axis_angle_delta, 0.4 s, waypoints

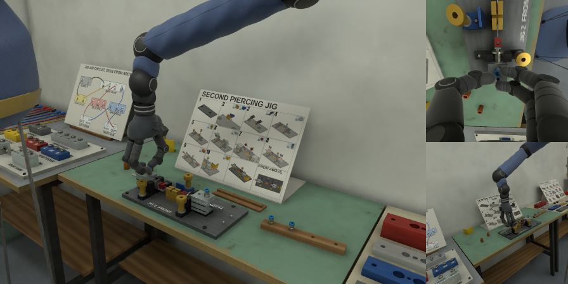R 571 -159 80, 6 1 -100, -90 43 -4, 3, tips 0 -15 159, 15 14 160, -15 8 158. Base. Camera -317 -604 521, 91 25 -34, 27 -96 2

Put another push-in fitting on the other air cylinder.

position: 0.0 0.0 0.0; rotation: -0.97 0.21 0.06 0.1; gripper: 0.8; thumb: 0.0 -0.3 0.0; index: 0.0 0.3 0.0; middle: 0.0 0.3 0.0
base: 0.0 0.0 0.0
